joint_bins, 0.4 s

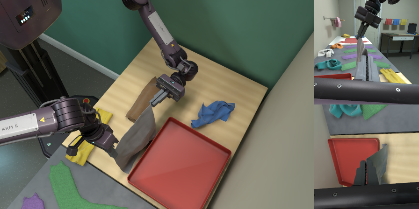R joints 60 47 -70 103 -73 -39 43, 542 -188 1048, 42 -1 -91, -91 0 -42, 2. L joints 54 23 -98 35 29 86 -105, 550 57 1042, -18 -98 4, -98 18 -6, 2. Torso joints 906. Base. Camera 817 -381 1957, -24 42 -88, 85 53 2

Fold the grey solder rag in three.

121 140 128 139 135 127 125 0 126 127 121 135 136 123 124 0 128 128 128 128
